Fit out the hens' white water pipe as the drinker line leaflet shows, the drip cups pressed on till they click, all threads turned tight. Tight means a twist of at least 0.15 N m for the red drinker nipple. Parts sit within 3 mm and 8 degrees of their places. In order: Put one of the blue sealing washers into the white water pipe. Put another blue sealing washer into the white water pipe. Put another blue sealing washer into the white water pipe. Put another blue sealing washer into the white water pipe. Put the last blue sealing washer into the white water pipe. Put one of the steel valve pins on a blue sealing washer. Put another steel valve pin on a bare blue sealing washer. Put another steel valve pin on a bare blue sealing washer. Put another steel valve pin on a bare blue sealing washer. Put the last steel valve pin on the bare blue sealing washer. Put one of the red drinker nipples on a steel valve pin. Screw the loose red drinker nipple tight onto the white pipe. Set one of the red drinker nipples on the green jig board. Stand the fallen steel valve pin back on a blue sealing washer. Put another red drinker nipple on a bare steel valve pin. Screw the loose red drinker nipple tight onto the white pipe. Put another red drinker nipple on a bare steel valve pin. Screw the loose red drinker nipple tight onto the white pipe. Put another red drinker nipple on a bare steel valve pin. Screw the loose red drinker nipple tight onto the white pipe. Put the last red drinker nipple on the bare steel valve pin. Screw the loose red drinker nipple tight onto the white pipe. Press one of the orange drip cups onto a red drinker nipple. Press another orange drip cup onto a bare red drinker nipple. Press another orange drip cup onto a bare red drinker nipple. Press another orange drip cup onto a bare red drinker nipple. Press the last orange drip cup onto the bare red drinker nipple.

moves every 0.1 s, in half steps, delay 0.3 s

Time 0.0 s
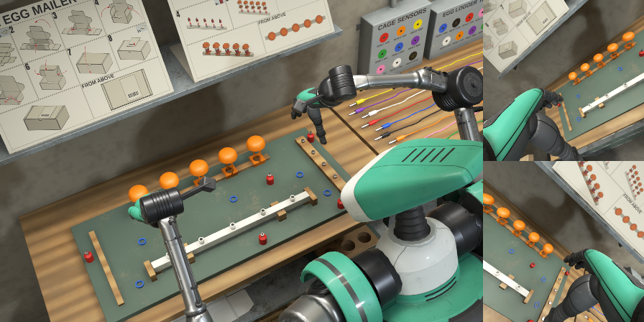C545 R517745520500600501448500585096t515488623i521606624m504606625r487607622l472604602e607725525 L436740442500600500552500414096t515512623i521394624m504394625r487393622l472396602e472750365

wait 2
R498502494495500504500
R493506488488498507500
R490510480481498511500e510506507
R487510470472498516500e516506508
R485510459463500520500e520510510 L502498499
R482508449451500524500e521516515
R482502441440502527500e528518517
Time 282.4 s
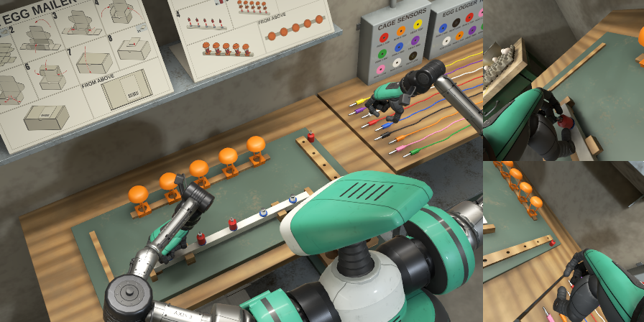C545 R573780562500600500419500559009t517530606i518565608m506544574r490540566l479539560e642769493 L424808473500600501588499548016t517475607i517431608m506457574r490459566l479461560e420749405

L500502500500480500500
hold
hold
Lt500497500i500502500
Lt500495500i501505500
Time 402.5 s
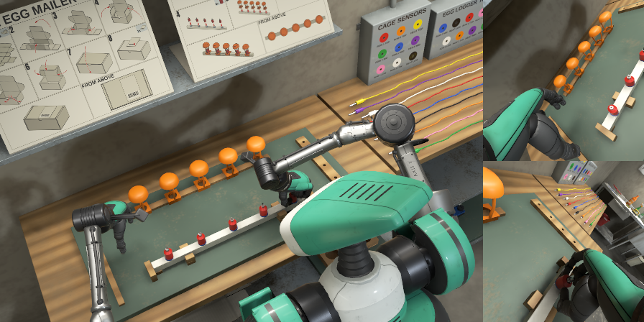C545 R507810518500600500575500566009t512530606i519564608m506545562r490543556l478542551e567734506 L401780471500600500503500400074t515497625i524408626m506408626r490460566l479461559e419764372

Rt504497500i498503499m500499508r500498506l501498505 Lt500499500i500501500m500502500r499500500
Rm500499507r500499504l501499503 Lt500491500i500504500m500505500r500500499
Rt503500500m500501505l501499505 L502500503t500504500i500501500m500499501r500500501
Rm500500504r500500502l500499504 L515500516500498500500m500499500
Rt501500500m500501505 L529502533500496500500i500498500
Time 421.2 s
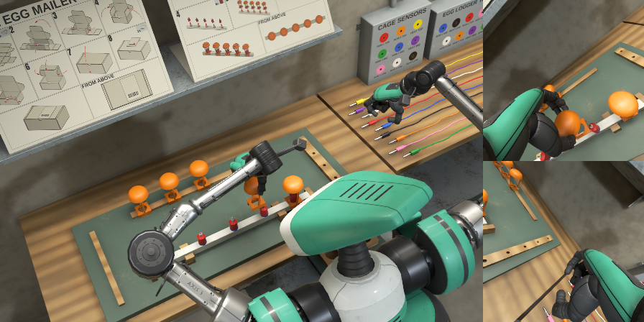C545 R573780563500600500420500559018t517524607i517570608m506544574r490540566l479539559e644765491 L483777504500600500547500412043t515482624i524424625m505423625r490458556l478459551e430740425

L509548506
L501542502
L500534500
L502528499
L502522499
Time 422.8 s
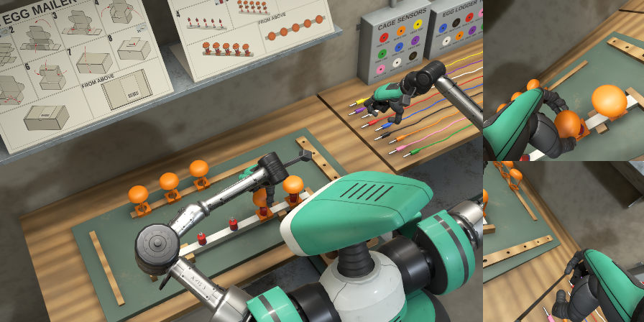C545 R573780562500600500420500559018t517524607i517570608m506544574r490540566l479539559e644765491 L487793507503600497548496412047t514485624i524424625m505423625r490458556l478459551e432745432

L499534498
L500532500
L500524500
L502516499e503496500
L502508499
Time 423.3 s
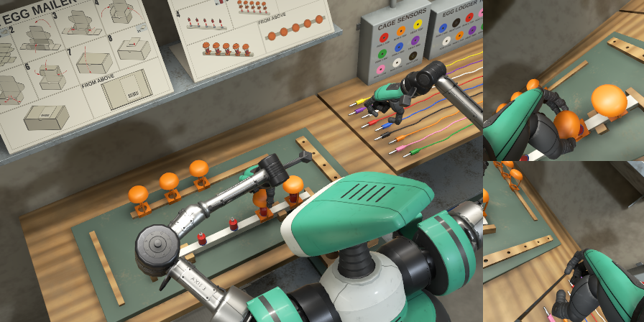C545 R573780562500600500420500559018t517524607i517570608m506544574r490540566l479539559e644765491 L487794507503600498548496412047t513486624i524425625m505423625r490458556l478459551e431746432

L502500499
L502492499
L502488499
L502488499
hold
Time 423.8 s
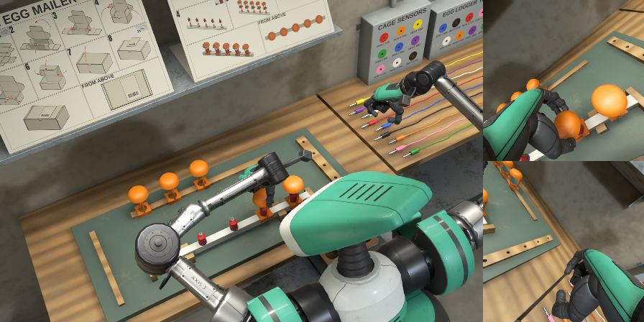C545 R573780562500600500420500559018t517524607i517570608m506544574r490540566l479539559e643766491 L487794507503600496548495413047t513486624i524425625m505423625r490458556l478459551e432744432

hold
hold
hold
L502502499t503469493i498515497m501516496r499499500
L502506499t501487498i499506499m500507498r500499500
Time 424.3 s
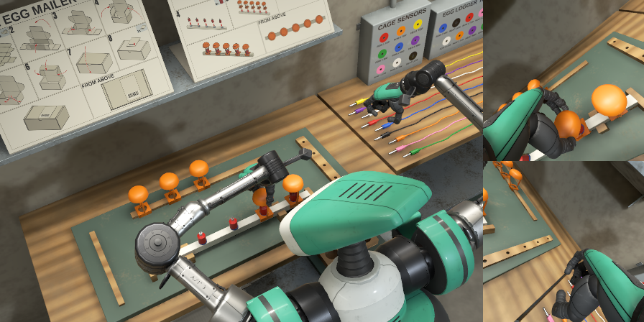C545 R573780563500600500420500559018t517524607i517570608m506544574r490540566l479539559e643765491 L487792507503600496548495412047t513485624i524424625m505423625r490458556l478459551e432744431

L502508499t500501500i500499500m499500500r500501500
Lt500501500m500499500r500501500
L502498499t500501500i500498500m500498500
L500496500t500501500i500498500m500498500
L500492500t500504500i500496500m500496500
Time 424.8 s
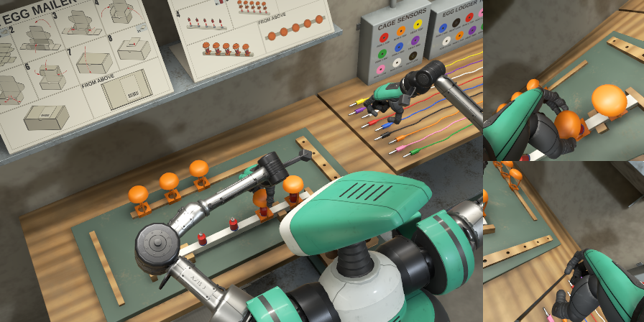C545 R573780563500600500420500559018t517524607i517570608m506544574r490540566l479539559e644765491 L487793507503600496548495412050t513487624i524423625m504421625r490458556l478459551e432744432

L498486501t501508500i500491500m501491500r500502503l500501504
L491468504i500491500r500501506l500501503
L480454513t502504500m501495500r500501505l501502504
L455460533m501499500l501501504
L431478551501500502500t501499500r500500502l500501504e494506495
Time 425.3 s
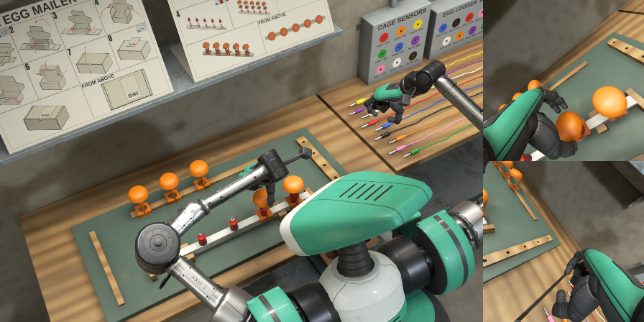C545 R573780563500600500420500559018t517524607i517570608m506544574r490540566l479539559e644765491 L487791507503600496548495412063t514493624i524416625m505414625r490460558l478460553e432744432

L416496562r500500502l500500503e493510498
L416504565502502503500i499500500r500500502e495514504
L416508565r500500502e495520506
L418510564504500502500r500500502e497520510
L418512564504500502500l500500501e501520514
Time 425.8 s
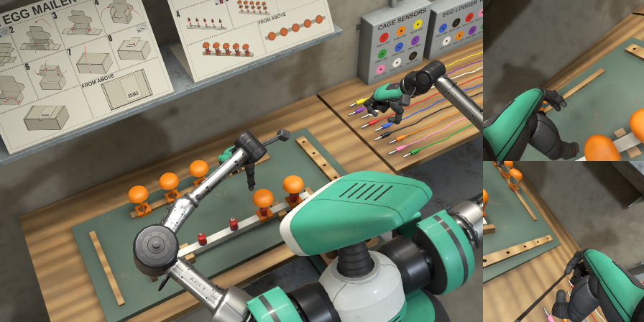C545 R573780563500600500420500559018t517524607i517570608m506544574r490540566l479539559e644765491 L472784519502600496548495412068t515495624i524412625m506411625r490460564l478461559e431744430

L418510564e506516518
L416514562504500502500
L422516560504500502500
L443522544
L466522528
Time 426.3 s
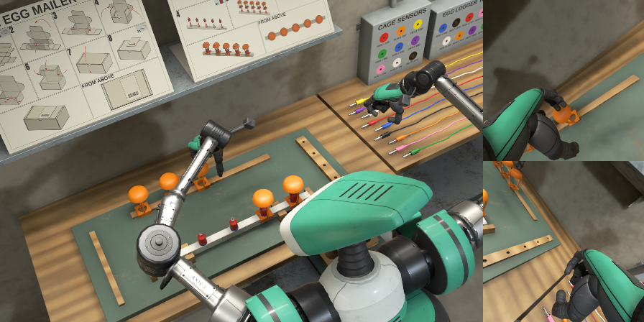C545 R573780562500600500420500559018t517524607i517570608m506544574r490540566l479539559e644765491 L451787535501600498547498412068t515495624i523412625m506412625r490460566l478461560e431749434

L484514512
hold
L500500500501500502500
hold
L502502499t500498500i500501500
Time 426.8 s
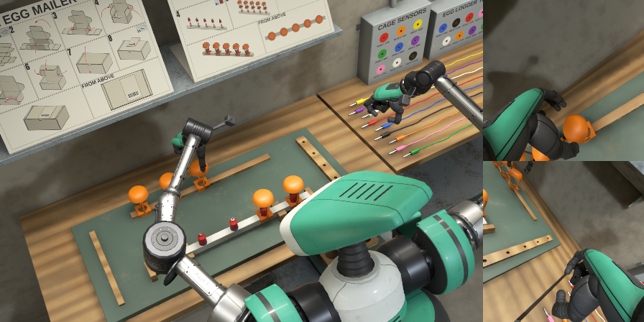C545 R573780563500600500420500559018t517524607i517570608m506544574r490540566l479539559e644765491 L440791544500600499547499412068t515495624i523412625m506412625r490460566l478461560e433753439

L505518496m500502500
L505532494t500499500
L504536495
L502526496
L502514499
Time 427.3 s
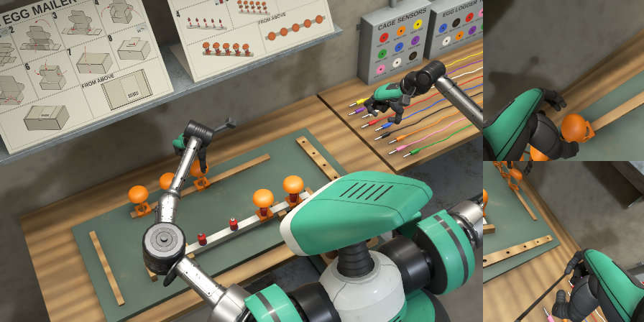C545 R573780563500600500420500559018t517524607i517570608m506544574r490540566l479539559e644765491 L440794543500600500547500412066t515493624i523413625m506412625r490460566l478461560e433754439

Le500494497
hold
hold
Lt500496500i500503500m500503500
Lt500494500i500506500m500505500
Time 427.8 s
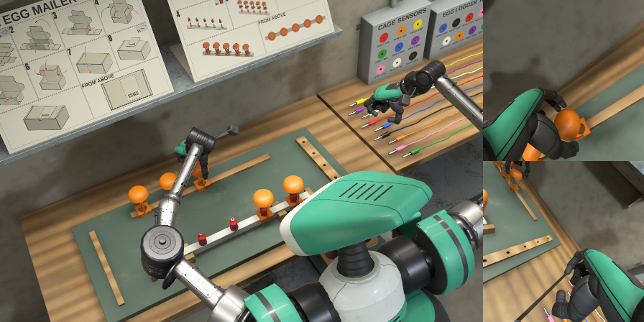C545 R573780563500600500420500559018t517524607i517570608m506544574r490540566l479539559e644765491 L440799543500600500547500412065t515493624i523413625m506413625r490460566l478461560e432756438

Lm500505500
Lt500495500i500505500m500505500
Lt500495500i500505500m500505500
Li500505500m500505500
Lt500501500i500501500m500500499
Lt500488499i500505500m500506499r500500499l501500499
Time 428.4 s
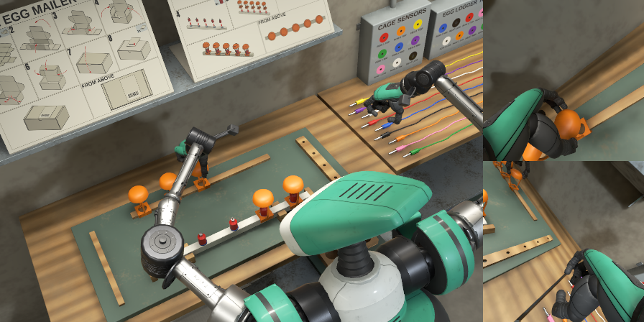C545 R573780563500600500420500559018t517524607i517570608m506544574r490540566l479539559e643765491 L441799543500600500547500412054t515488624i523419625m506419625r490460566l478461560e432755438

Lt501474495i499511498m500511497r500500497l501500497
Lt503464491i499516497m500517496
L500498500t503467491r500500497l501500497
L500482500t503466491i498518497m500519495r500500497l501500497
L502464493
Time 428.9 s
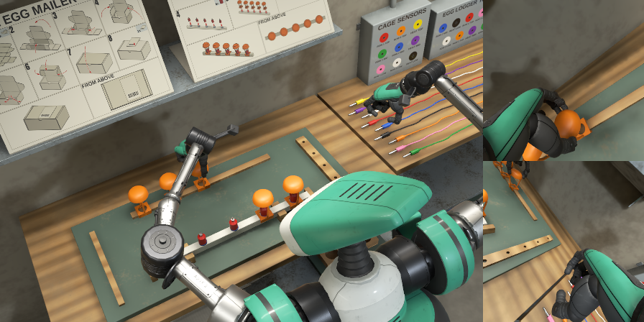C545 R573780563500600500420500559018t517524607i517570608m506544574r490540566l479539559e643765491 L441799543500600500547500412048t515485624i524422625m506421625r490460565l479461559e432755438

L513450468r500500497l500500498
L525446439r500500497l500500498
L534450418
L538454410t503466490m499517495r500499498l500499498e471476434
L539460404500500500500e474478435
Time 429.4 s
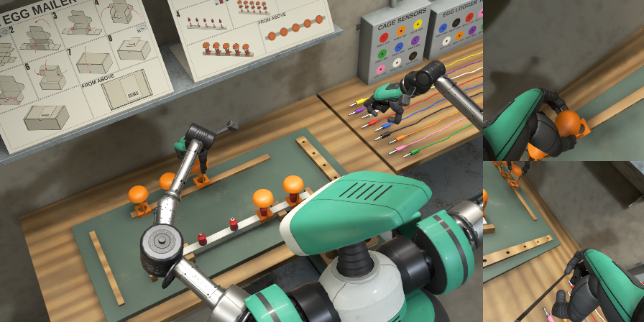C545 R573780563500600500420500559018t517524607i517570608m506544574r490540566l479539559e643765491 L442793541500600500547500412044t515483624i523424625m507423625r490460560l479461555e431753436

L539462404e477482435
L540466403r499499499l500499499e480488440
L541464405e486486444
L541470405e486492444
L539476409r500498499l500499499e489494448
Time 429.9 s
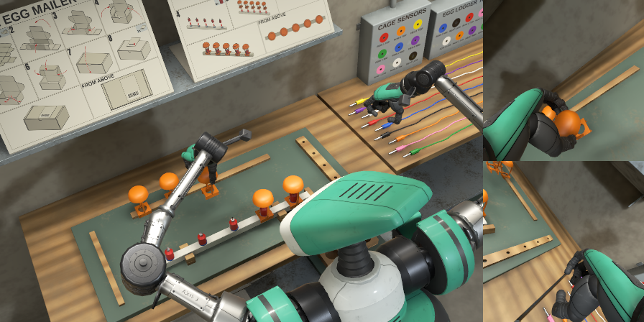C545 R573780563500600500420500559018t517524607i517570608m506544574r490540566l479539559e644765491 L451782518499600501547501412044t515483624i523424625m506423625r491459557l479460552e424748420

L529498429e489502458
L519514456e495502476
L507514480e496504488
L502506493
hold
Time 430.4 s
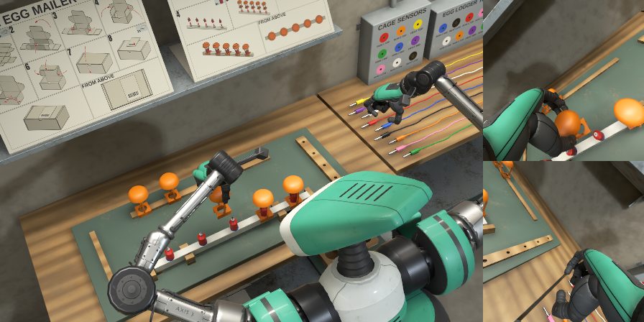C545 R573780562500600500420500559018t517524607i517570608m506544574r490540566l479539559e643765491 L461776495499600501547501412044t515483624i523424625m506423625r490457556l478458551e421746407

hold
L513508508498500497500
L525518517495500496500
L526534518495502496500
L518546511496502498500
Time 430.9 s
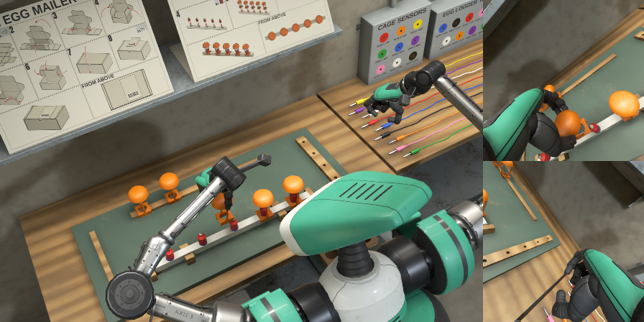C545 R573780563500600500420500559018t517524607i517570608m506544574r490540566l479539559e643765491 L462778493500600500547500412044t515483624i523424625m506423625r490457556l478458551e421747405

L508548504
L503542500499500498500
L500532500
L502526499
L502522499
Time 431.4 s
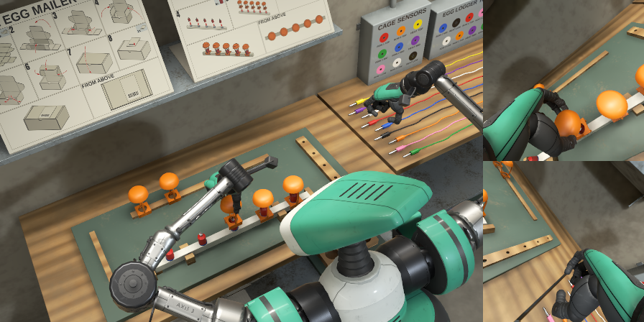C545 R573780563500600500420500559018t517524607i517570608m506544574r490540566l479539559e644765491 L466786496502600496546496411045t516483624i523423626m505423625r490457556l478458551e421748411

L500520500e498502497
hold
L500506497
hold
L500506500
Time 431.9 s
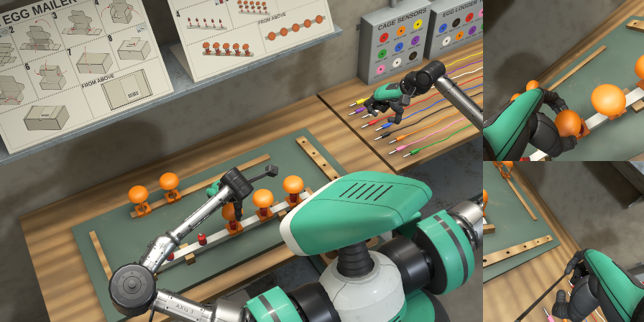C545 R573780563500600500420500559018t517524607i517570608m506544574r490540566l479539559e644765491 L467793496503600496546496411047t516484624i524423626m505422625r490457556l478458551e420751411

Lt501465490m501518495
L500510500
L500516500
L500522500
L500528500
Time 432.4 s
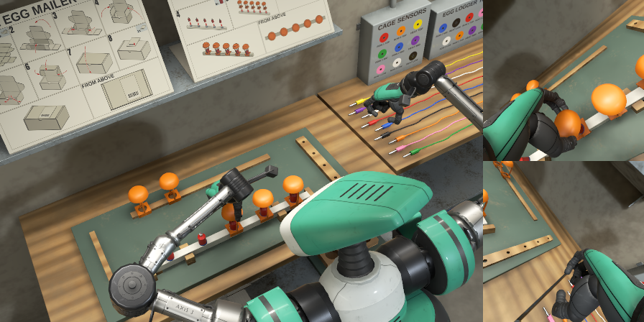C545 R573780562500600500420500559018t517524607i517570608m506544574r490540566l479539559e644765491 L466793496503600497546496411047t515484624i524423626m506422625r490457556l478458551e420750411

L502532499
L502534499
hold
L500532500
L500524500
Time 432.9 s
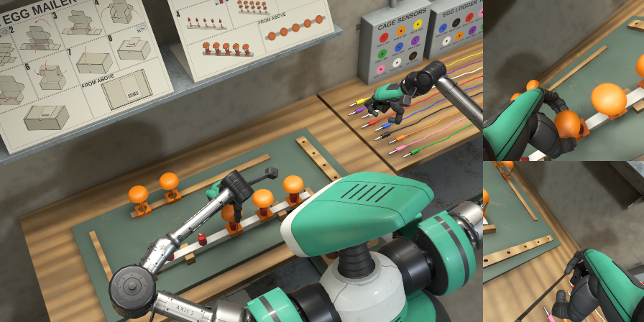C545 R573780562500600500420500559018t517524607i517570608m506544574r490540566l479539559e644765491 L466794496502600498547497412047t514486624i523424625m506422625r490457556l478458551e420751411

L500516500
L502508499
L502500499
L502492499
L502488499
L503488500
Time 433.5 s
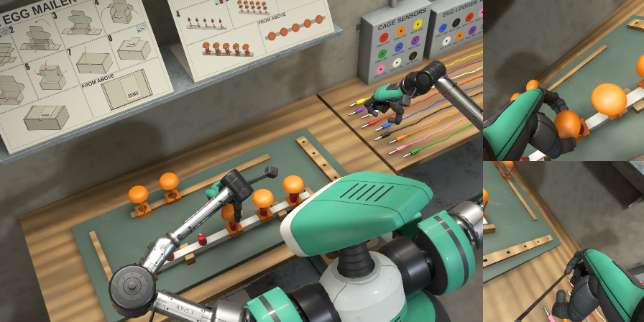C545 R573780562500600500420500559018t517524607i517570608m506544574r490540566l479539559e644765491 L466794496503600497547496412047t514486624i523424625m506423625r490457556l478458551e420751411

hold
hold
hold
L502502499t502473494i499513497m500514496
L502508499t501491499i500505499m500505499
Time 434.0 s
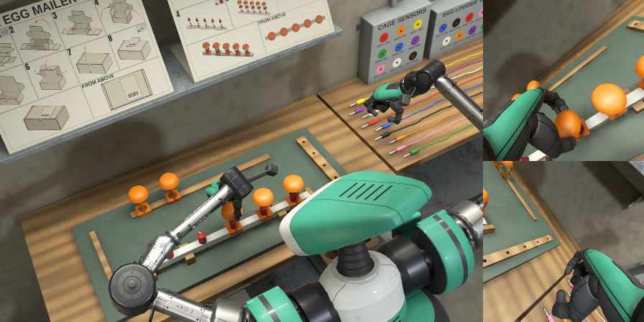C545 R573780563500600500420500559018t517524607i517570608m506544574r490540566l479539559e644765491 L466792496503600496546495411047t514485624i524423625m506422625r490457556l478458551e420751411

Lt500501500i500499500m500499500
L502502499t500501500i500499500m500499500
Lt500501500i500498500m500498500
L502496499t500501500i500498500m500498500
L500492500t501506500i500495500m500495500r500501501l500501501
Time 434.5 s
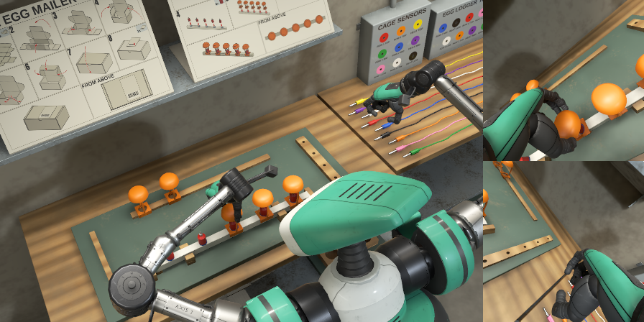C545 R573780562500600500420500559018t517524607i517570608m506544574r490540566l479539559e643765491 L466793496503600496546495412051t514487624i524422625m506421625r490457556l478458551e420751411

L498486501t501509500i500490500m500490500r500501502
L492470506t501507500i500492500m500493500r500502506l501502505e504486499
L481454514t501503500r500501504l501501504e505482496
L455458533501500502500r500502504l501501506e504490502
L431478551t500499500r500502503e500504507
